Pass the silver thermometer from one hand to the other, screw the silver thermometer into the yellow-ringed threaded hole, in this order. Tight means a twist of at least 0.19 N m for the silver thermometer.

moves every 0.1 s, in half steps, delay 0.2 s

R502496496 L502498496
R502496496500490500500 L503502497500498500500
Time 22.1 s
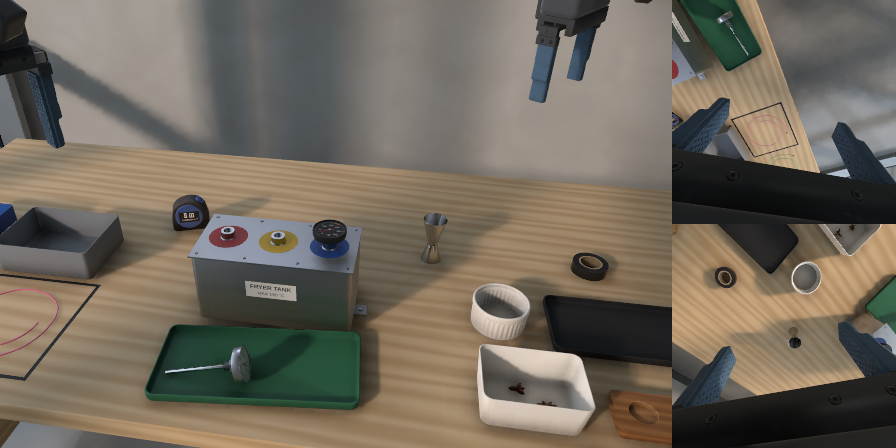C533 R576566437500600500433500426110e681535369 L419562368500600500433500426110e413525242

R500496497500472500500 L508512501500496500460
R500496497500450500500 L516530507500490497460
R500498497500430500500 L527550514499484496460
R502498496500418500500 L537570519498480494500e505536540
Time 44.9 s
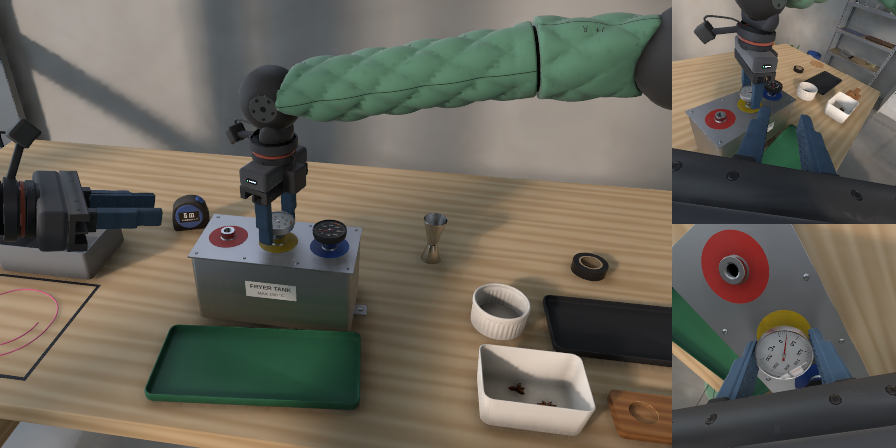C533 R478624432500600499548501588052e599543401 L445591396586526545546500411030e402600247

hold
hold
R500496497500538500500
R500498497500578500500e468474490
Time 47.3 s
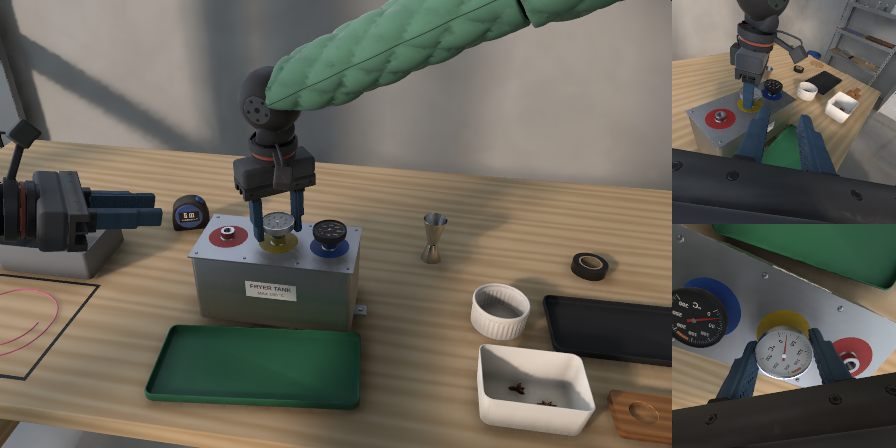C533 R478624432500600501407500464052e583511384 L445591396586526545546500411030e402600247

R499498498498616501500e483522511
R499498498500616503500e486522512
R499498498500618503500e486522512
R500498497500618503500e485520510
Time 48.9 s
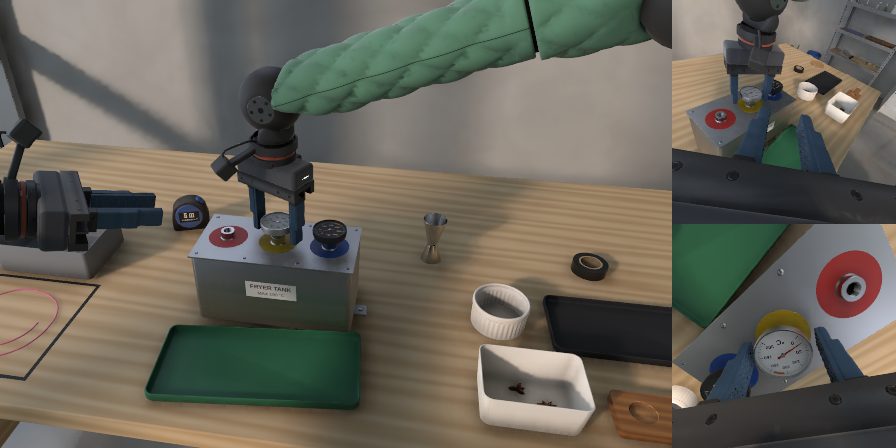C533 R478624432500600500419500558064e592524393 L445591396586526545546500411030e402600247

R502496496500382500500
R502496496501384502500
R500496497501384502500e494546518
R500496497500382500500
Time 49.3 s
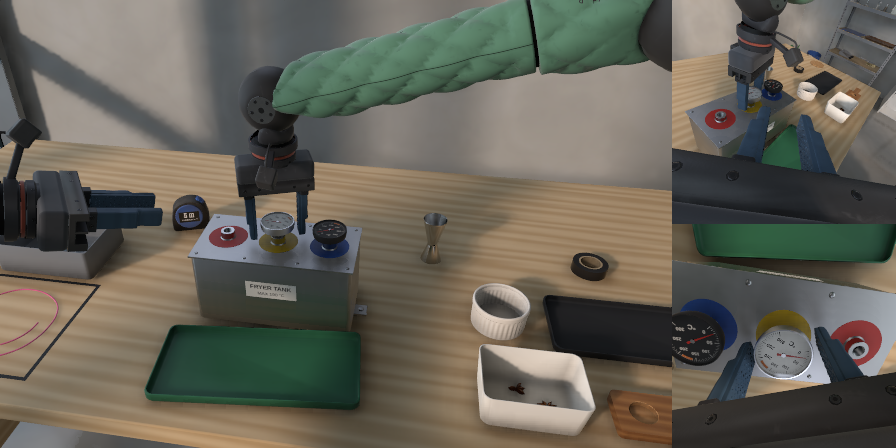C533 R478624432500600500405500469064e595531396 L445591396586526545546500411030e402600247

R500498497500384500500
R500498497500382500500
R499496496503382500500
R500496497503382500500e486536512
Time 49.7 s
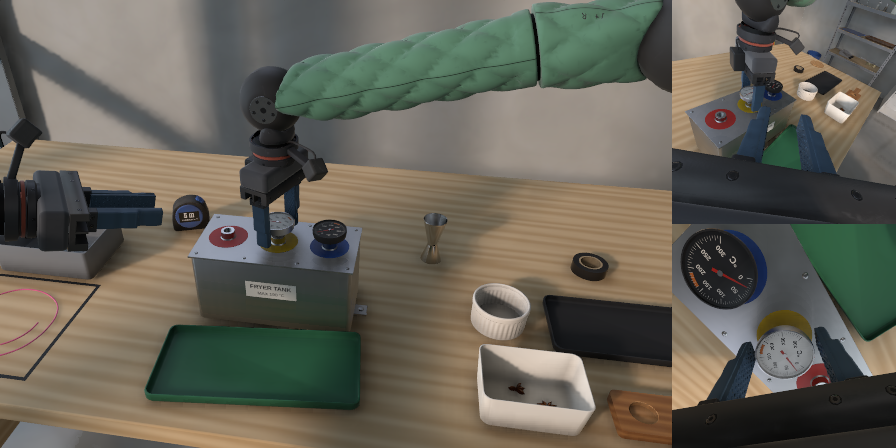C533 R478624432500600499459499409064e598537399 L445591396586526545546500411030e402600247

R500494497500384500500
R502496499500384500500
R500496497500384500500
R500496497501382502500e487530509
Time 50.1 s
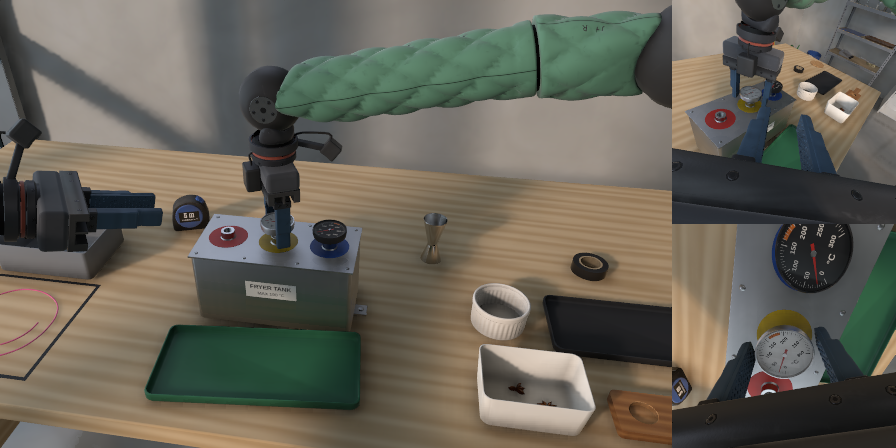C533 R478624432500600499541500409064e599542401 L445591396586526545546500411030e402600247

R500496497501382502500
R502498496502384499500e487532509
R502496496502382499500
R500498497500382500500
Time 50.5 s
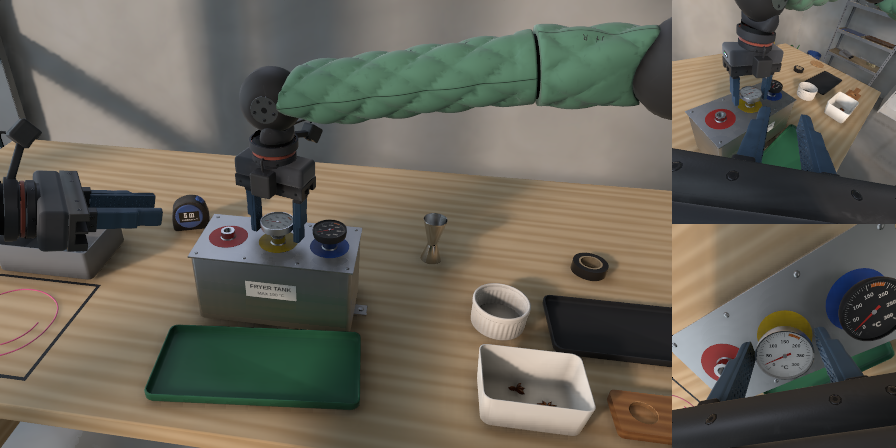C533 R478624432499600499595500468064e600546402 L445591396586526545546500411030e402600247

R500496497501382502500e481510503
R500496497501384502500
R500494497500390500500e475486495
R500496497500396500460e467464489
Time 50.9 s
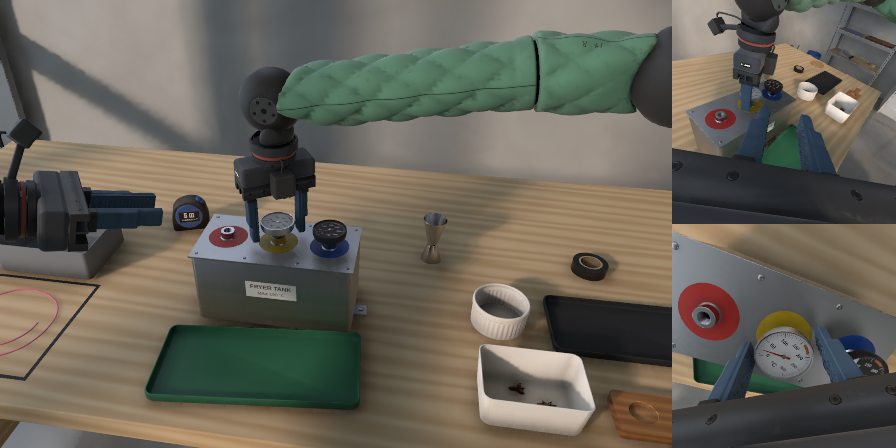C533 R478624432500600500587500550064e601549403 L445591396586526545546500411030e402600247

R499494496501428502460
R502494496501468502460e476490497
R502496499500496500490
R500496497500502500490
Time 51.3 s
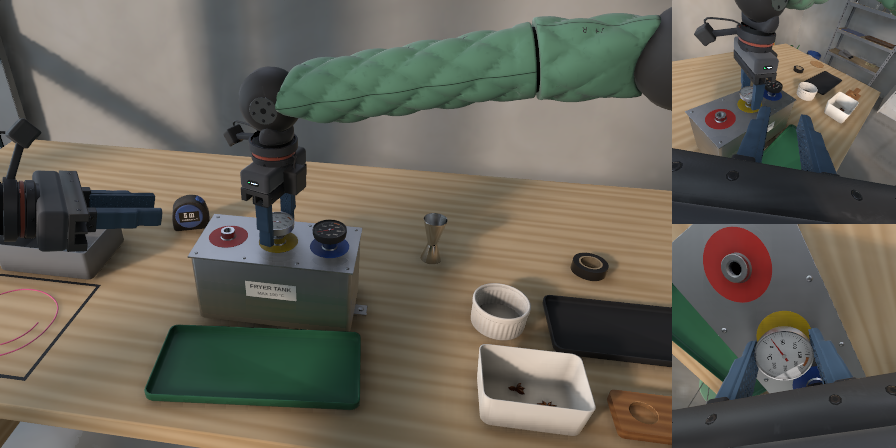C533 R478624432499600500542501591052e599543401 L445591396586526545546500411030e402600247

R500496497500500500490
hold
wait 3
R502496499500542500500
R500496497500584500500
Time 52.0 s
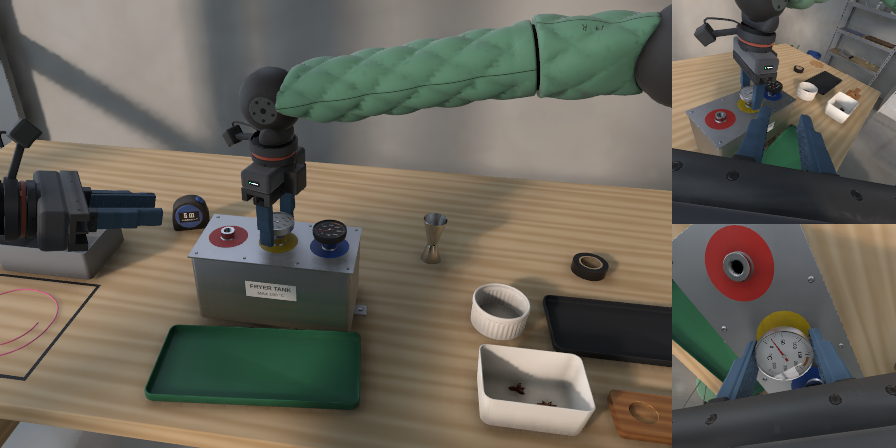C533 R478624432500600500542501591052e599542400 L445591396586526545546500411030e402600247

R500496497500610500500
R500496497500616500500
R500496497500618500500e472488495
R500496497499618498500
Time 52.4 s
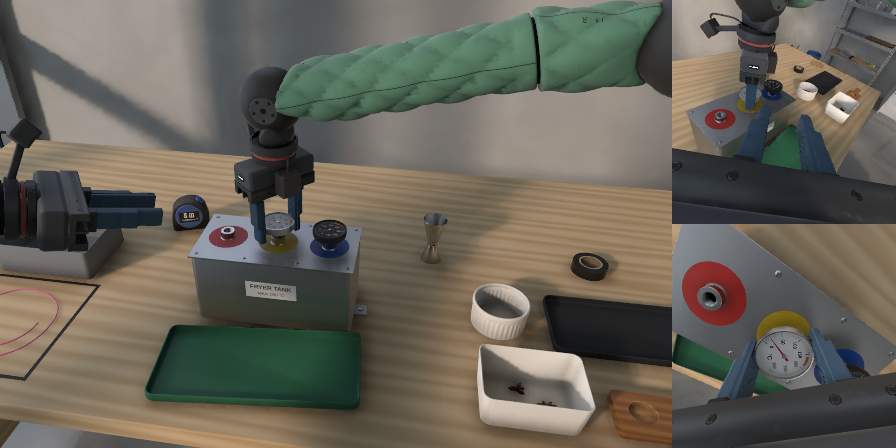C533 R478624432499600500585500553052e598539399 L445591396586526545546500411030e402600247

R500496497499618498500
R500496497500620500500
R500496497500618500500
R500496497498616501500
